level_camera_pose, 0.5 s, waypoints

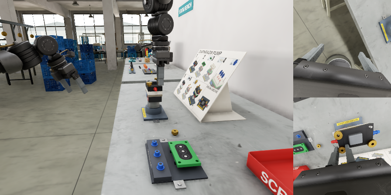R 51 143 674, 0 100 0, -10 0 100, 21. L -311 187 734, 32 91 27, 81 -11 -58, 110. Base. Camera 298, -1 29 96, 100 2 0
R513536419500600500490500600021 L422547434532591527581489442110 B500500500

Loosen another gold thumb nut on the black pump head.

R513536419500600500403500524000
